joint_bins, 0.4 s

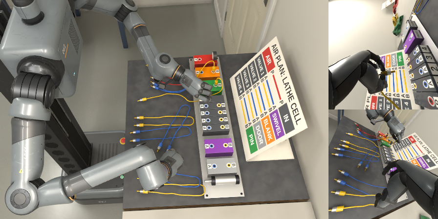R joints -15 60 8 121 84 -68 -39, 435 -348 136, -1 0 -100, 57 82 -1, 39, tips 17 9 116, 27 84 117, 6 44 75, -13 40 67. L joints 40 34 -70 96 -29 -37 37, 614 -58 166, 81 6 -59, -31 89 -33, 0, tips 17 -35 108, 25 -58 110, 6 -44 64, -14 -42 57. Torso joints 720. Base. Camera 452 -737 1137, -2 54 -84, 100 -4 -5

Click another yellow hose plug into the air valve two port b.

128 128 128 128 128 128 128 103 128 128 128 128 128 128 128 128 128 128 128 128 121 98 149 63 44 171 161 1 128 127 127 128 129 127 128 128 128 128 128 128 128 128 128 128
